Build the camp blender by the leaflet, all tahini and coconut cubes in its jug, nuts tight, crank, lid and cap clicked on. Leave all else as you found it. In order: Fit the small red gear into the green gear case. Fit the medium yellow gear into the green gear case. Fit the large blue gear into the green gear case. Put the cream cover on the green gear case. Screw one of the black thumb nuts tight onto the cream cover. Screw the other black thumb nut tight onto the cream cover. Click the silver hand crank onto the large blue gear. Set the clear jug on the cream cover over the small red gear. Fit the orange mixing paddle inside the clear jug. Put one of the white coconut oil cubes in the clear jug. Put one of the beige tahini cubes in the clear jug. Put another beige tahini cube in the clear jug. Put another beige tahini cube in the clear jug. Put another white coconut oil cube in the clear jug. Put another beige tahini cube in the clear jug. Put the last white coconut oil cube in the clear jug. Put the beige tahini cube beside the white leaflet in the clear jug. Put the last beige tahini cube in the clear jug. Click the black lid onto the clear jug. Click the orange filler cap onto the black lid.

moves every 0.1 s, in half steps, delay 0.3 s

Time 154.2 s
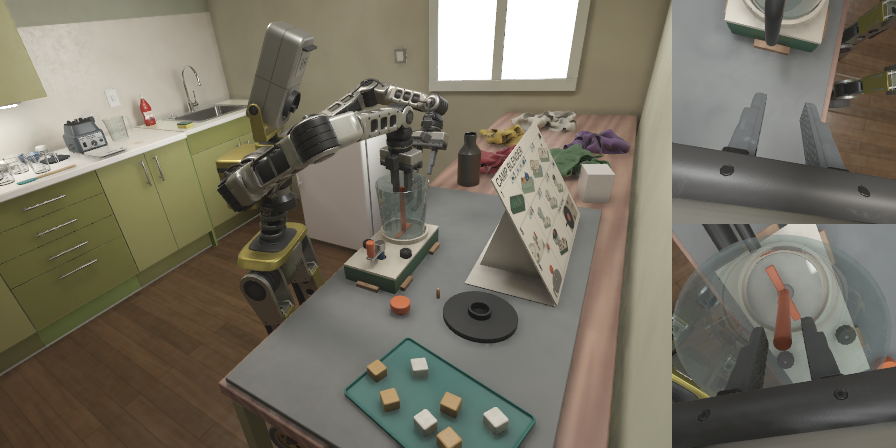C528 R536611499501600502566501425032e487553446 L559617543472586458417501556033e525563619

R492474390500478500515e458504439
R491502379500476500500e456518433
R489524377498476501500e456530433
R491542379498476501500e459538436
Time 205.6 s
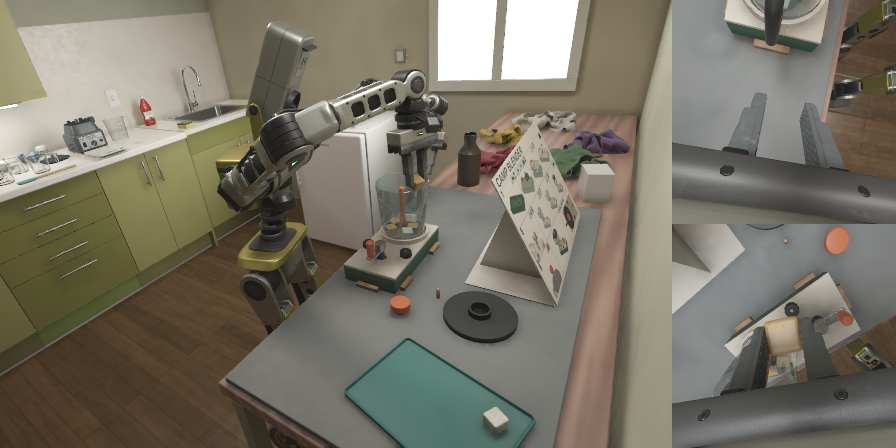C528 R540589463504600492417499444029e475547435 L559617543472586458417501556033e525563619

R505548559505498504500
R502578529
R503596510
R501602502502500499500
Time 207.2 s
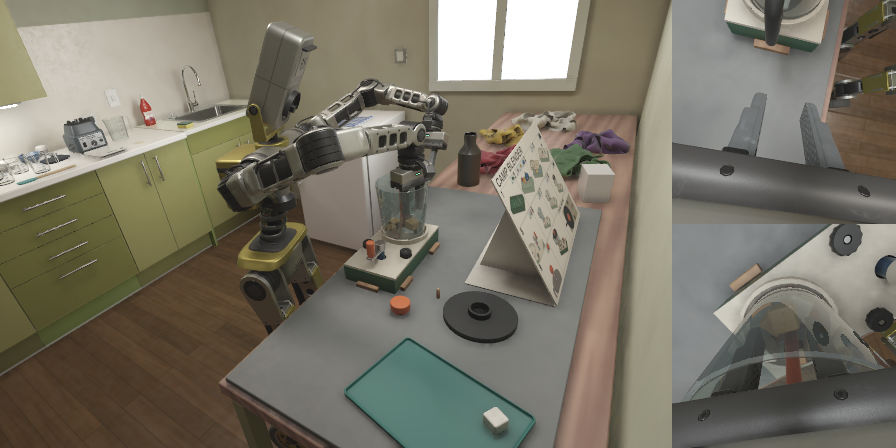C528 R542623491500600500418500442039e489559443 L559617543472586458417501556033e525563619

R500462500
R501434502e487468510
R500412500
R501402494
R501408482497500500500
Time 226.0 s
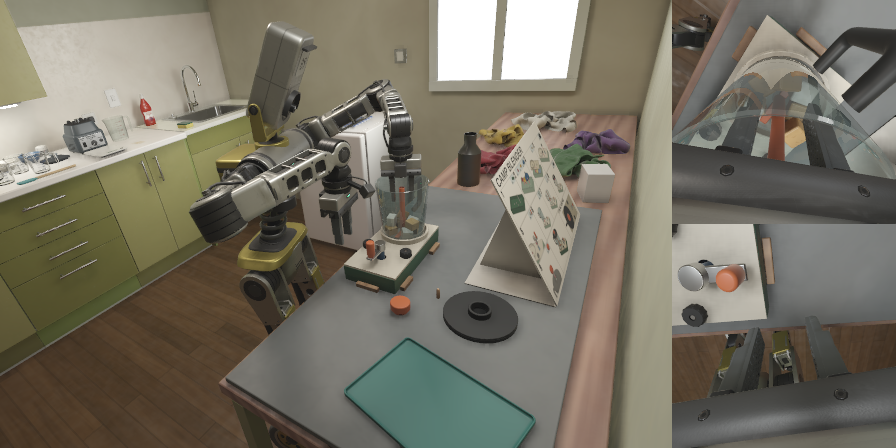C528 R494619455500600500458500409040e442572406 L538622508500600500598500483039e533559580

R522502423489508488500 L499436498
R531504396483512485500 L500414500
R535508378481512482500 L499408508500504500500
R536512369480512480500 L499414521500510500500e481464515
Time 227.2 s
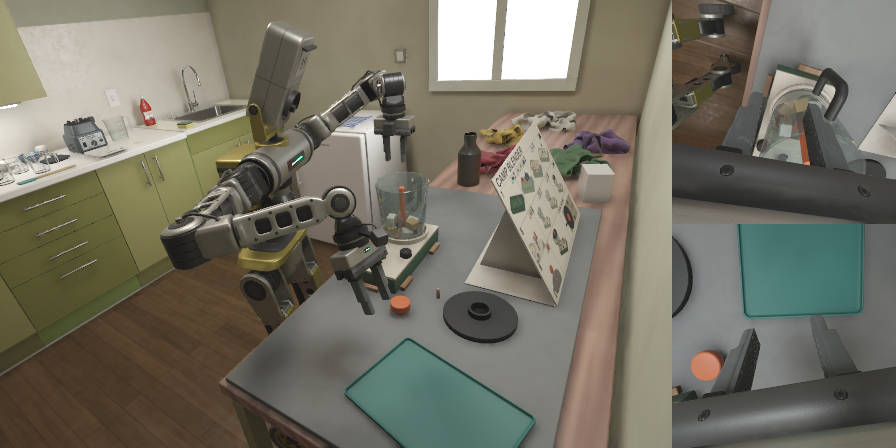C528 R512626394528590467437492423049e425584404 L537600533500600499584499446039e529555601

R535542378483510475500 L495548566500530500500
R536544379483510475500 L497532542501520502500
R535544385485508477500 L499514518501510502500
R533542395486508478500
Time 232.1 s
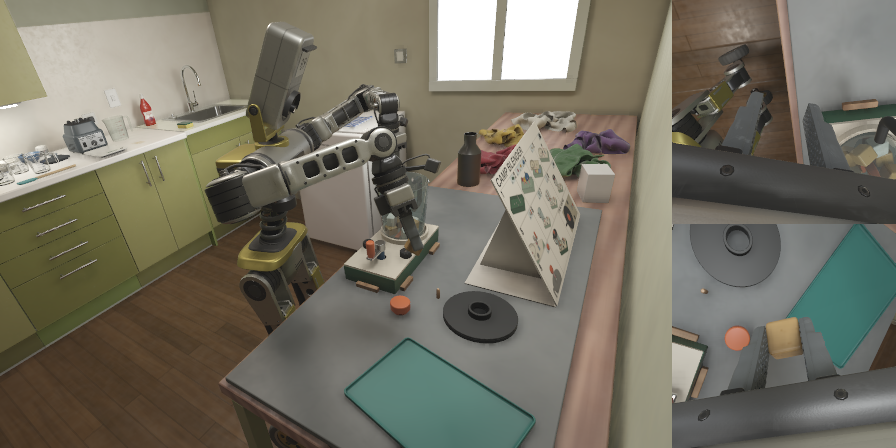C528 R533603423526593473511470405029e452564412 L535617556500600500558500418039e522569627

R497466625509464521500
R497466625507464520500
R497468625509464518500
R496470624511464517500
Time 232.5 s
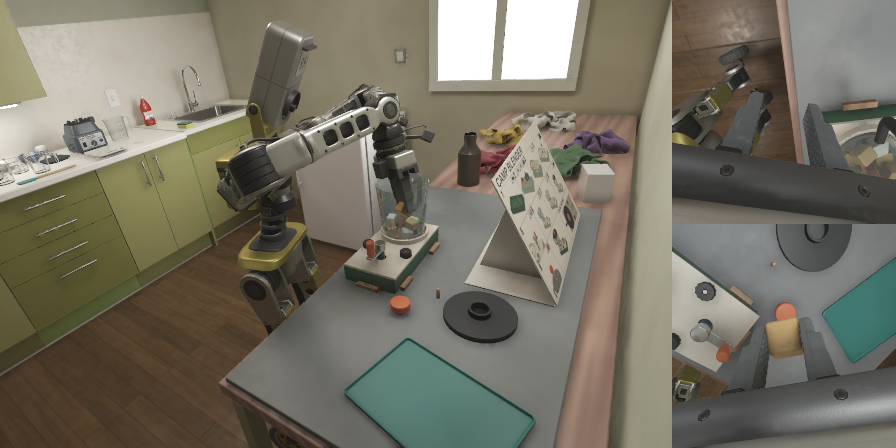C528 R532596450516597484541479411029e463555421 L535617556500600500558500418039e523569627

R497478621512464516500
R496492616511466514500
R497522595510472513500e540502545
R499552568509480508500
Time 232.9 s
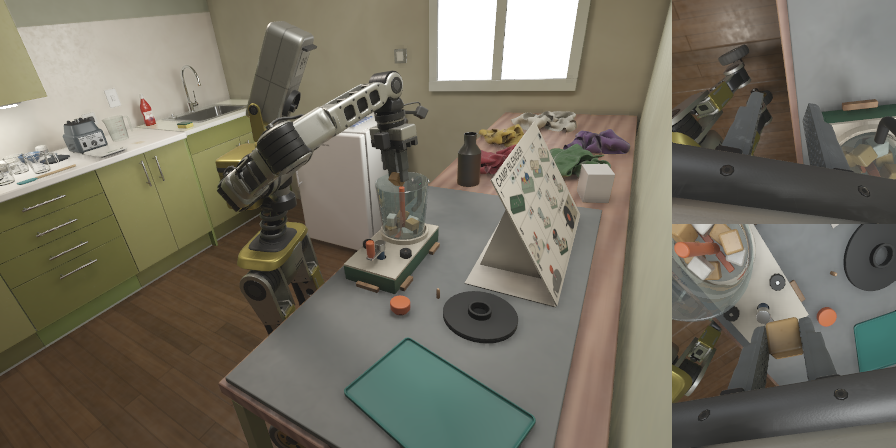C528 R531590474507599492563489423029e473551430 L535617556500600500558500418039e523569627

R501580534505490504500
R500596510
R500600500
R500594500
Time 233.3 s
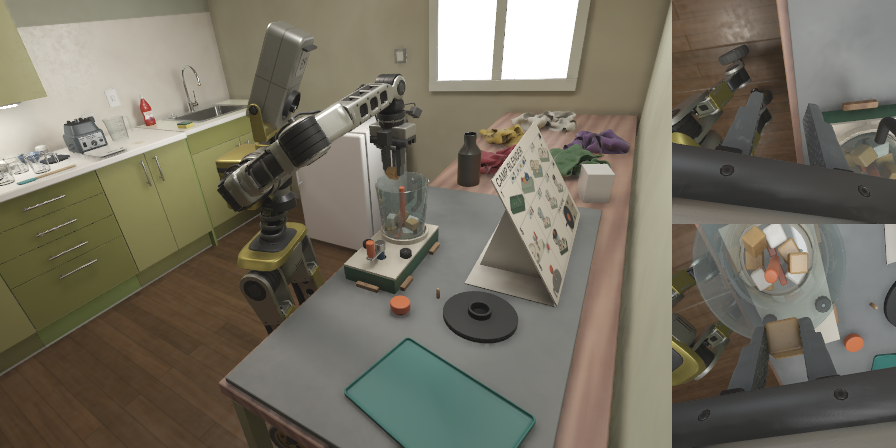C528 R531599493500600500577500436029e483554439 L535617556500600500558500418039e522569627

R500572500
R499546498
R499522498
R500506500500500500511
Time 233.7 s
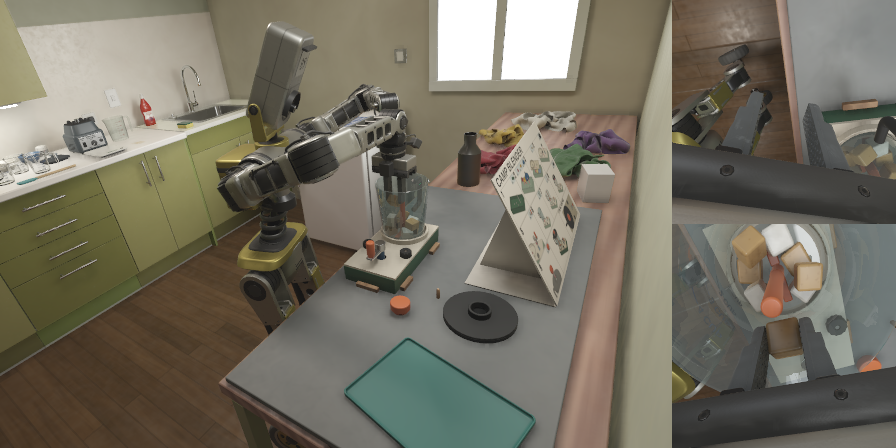C528 R531617493500600500577500436029e485560437 L535617556500600500558500418039e522569627

R500500500
hold
hold
hold
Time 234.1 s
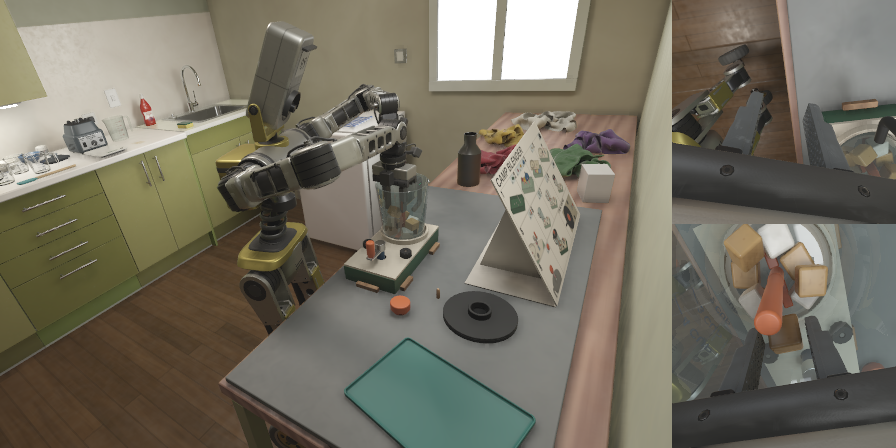C528 R531621493500600500577500436040e486563436 L535617556500600500558500418039e522569627

hold
R500484500
R500462500
R500434500e489466508
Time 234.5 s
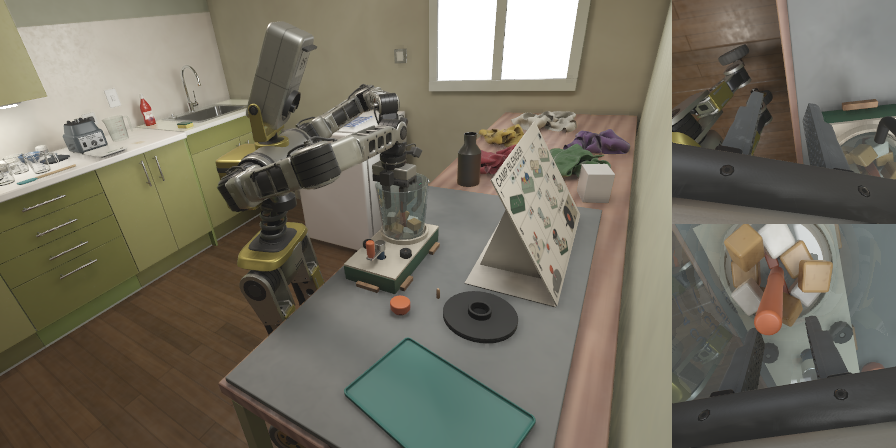C528 R531621493500600500577500436040e486563436 L535617556500600500558500418039e522569627

R502414499
R504406492500502500500
R510414480500506497500
R522440450501514494500
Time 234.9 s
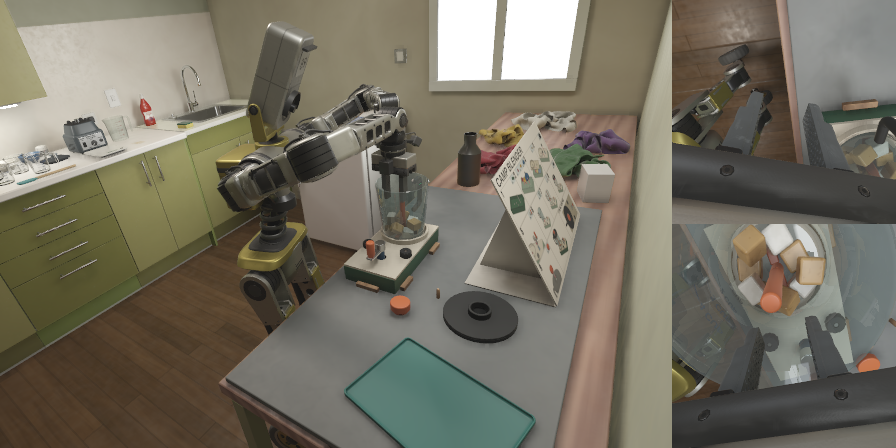C528 R531608492500600500577500436040e484557438 L535617556500600500558500418039e522569627

R536468422502524493527
R548494401502530493500
R553512392503532490500
R552524390503534490500
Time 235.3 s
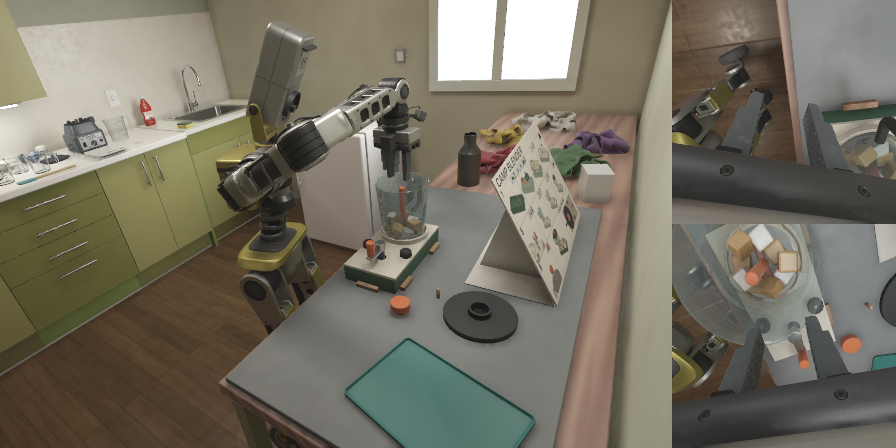C528 R535595483504600501569498428045e480554435 L535617556500600500558500418039e522569627

R549530390503534490500
R550536391504532489500e488524474
R552540393504532489500
R550544397504532489500
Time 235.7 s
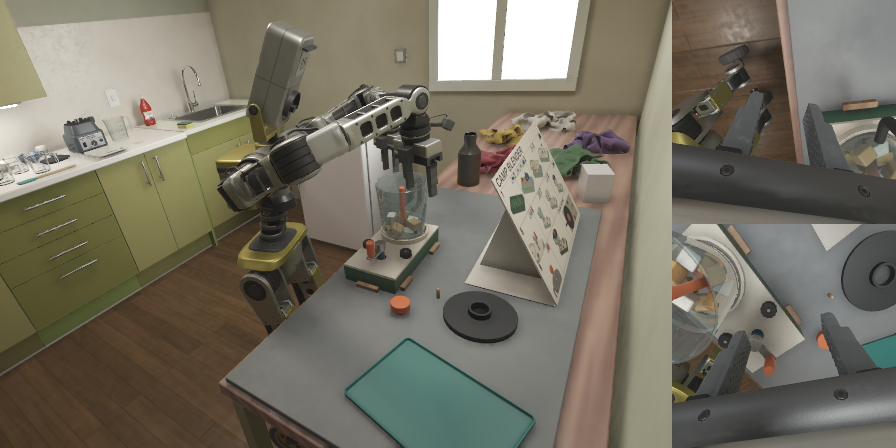C528 R545598462509600502552496415067e477558430 L535617556500600500558500418039e522569627

R548552401504530489500
R542568413504526492500
R535586428505522494500
R528602444504516495500
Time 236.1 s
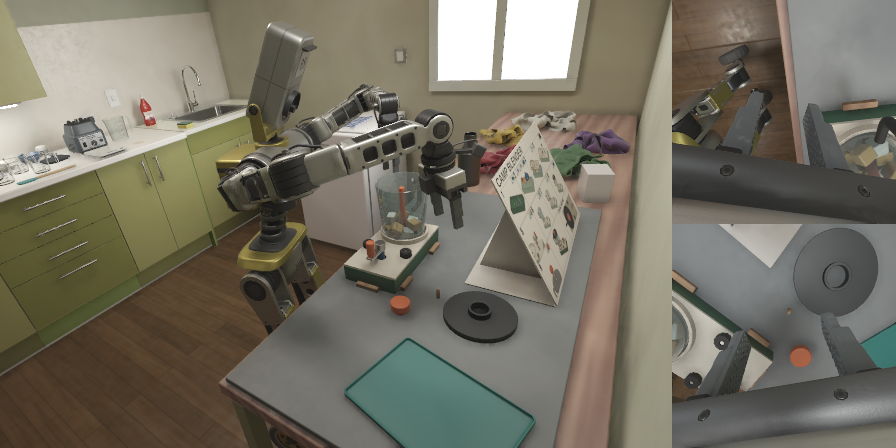C528 R557609436518598502527497404067e477566425 L535617556500600500558500418039e522569627

R522610453501514494500
R518606464502512496500
R514592472502508496500
R509566483500504497500
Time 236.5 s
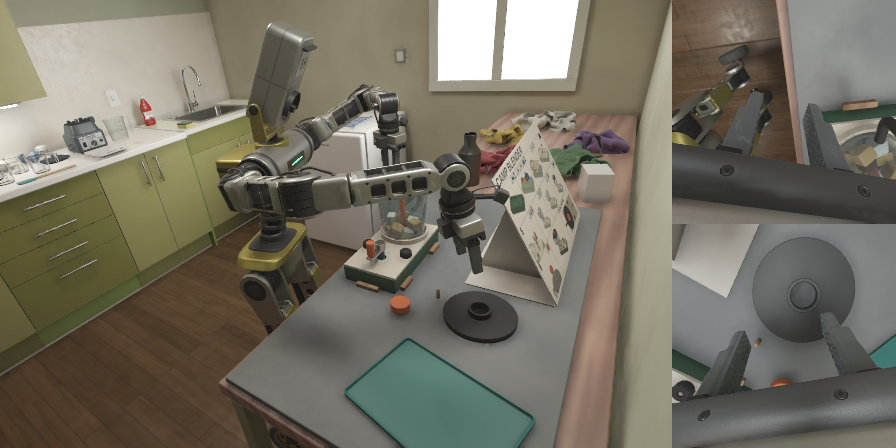C528 R563627424522598502515499401067e478574423 L535617556500600500558500418039e522569627

R506540491
R503518498502502499500
hold
R500498500500500500500
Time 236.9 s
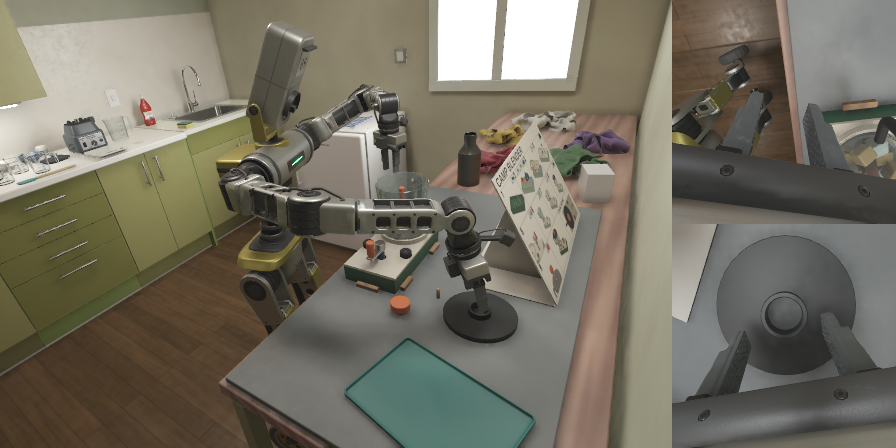C528 R565645418524597502509500400067e481585423 L535617556500600500558500418039e522569627

hold
R500500500
R501510502
R504520502
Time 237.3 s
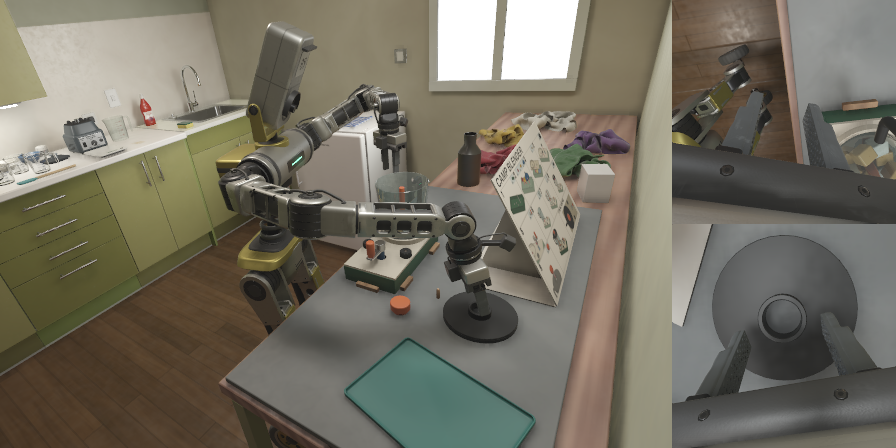C528 R566646418524597502509500400067e481585423 L535617556500600500558500418039e522569627

R507528502
R510532503
R507528502
R506522501
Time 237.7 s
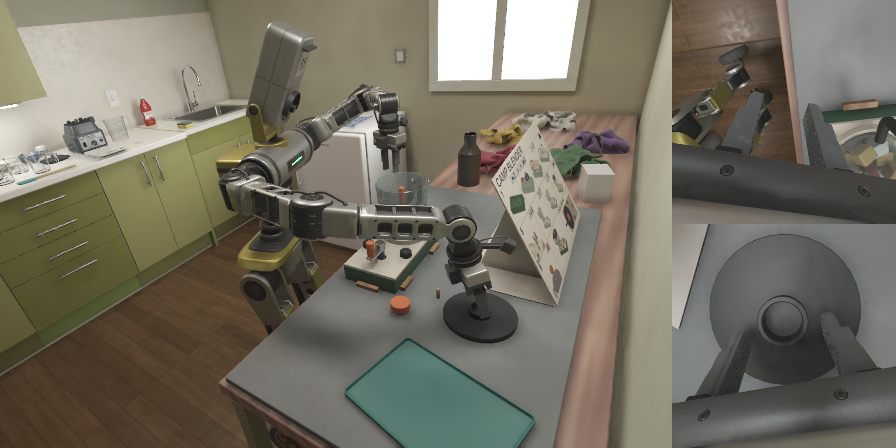C528 R566648418524597502509500400067e481586424 L535617556500600500558500418039e522569627

hold
hold
hold
R500502500500500500460
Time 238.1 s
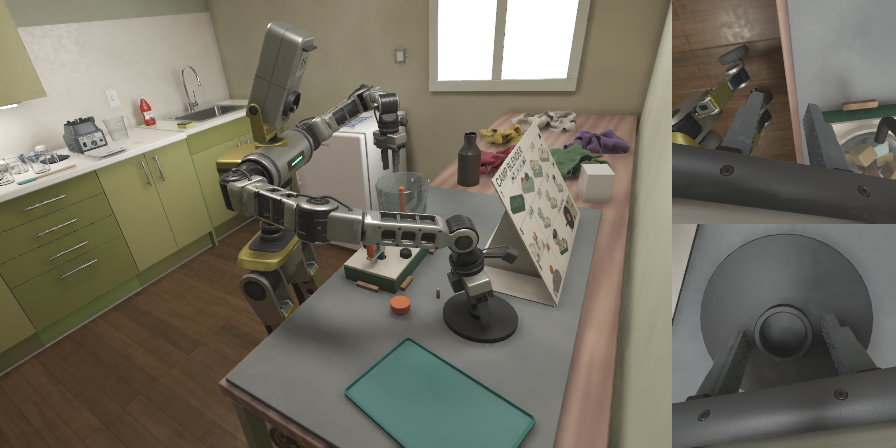C528 R568654419524597502509500400067e484590426 L535617556500600500558500418039e522569627

R500502500500500500460
R500502500500500500460
R500502500500500500490
R500502500500500500490
R500502500500500500490
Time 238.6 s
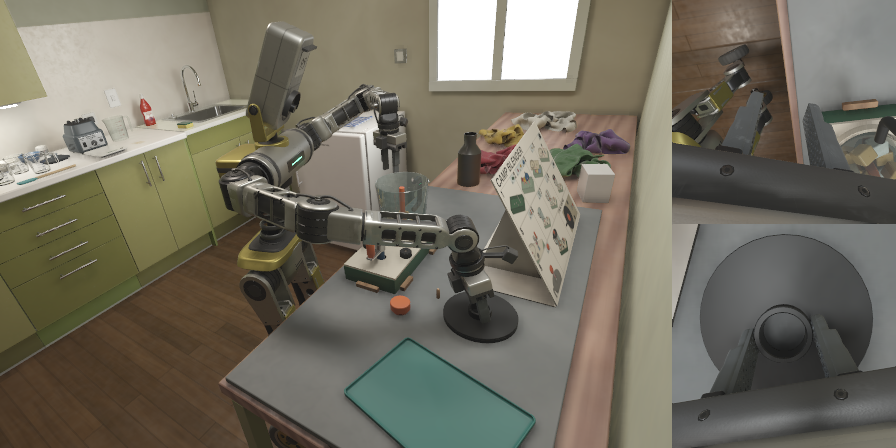C528 R568654419524597502509500400049e484590426 L535617556500600500558500418039e522569627

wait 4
R500488500
R500468500
R500438500
R498414501
R497394502e493444500
R495382504
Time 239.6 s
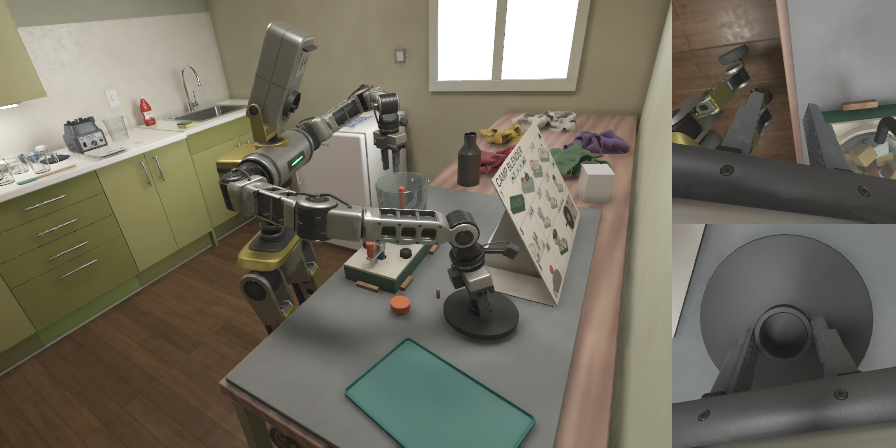C528 R568649419524597502509500400049e483588426 L535617556500600500558500418039e522569627

R495374506
R495372506
R495372506
R494376505
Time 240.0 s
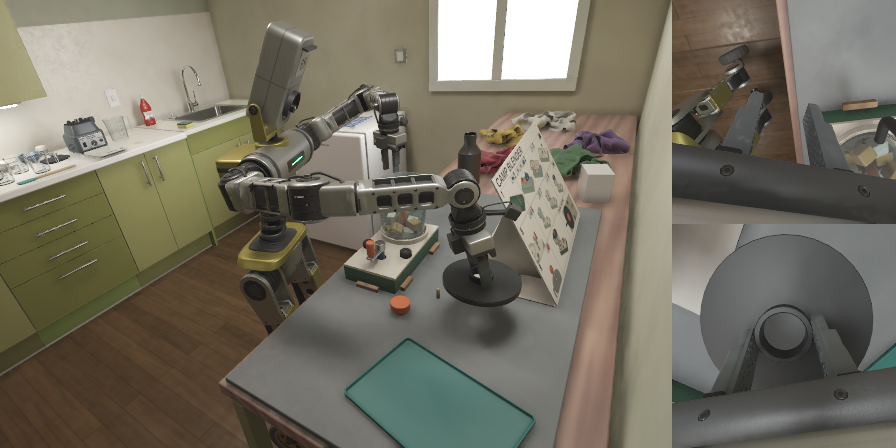C528 R567626419524597502509500400049e482577426 L535617556500600500558500418039e522569627

R495392506
R496410505
R496418505
R485416517500498500500
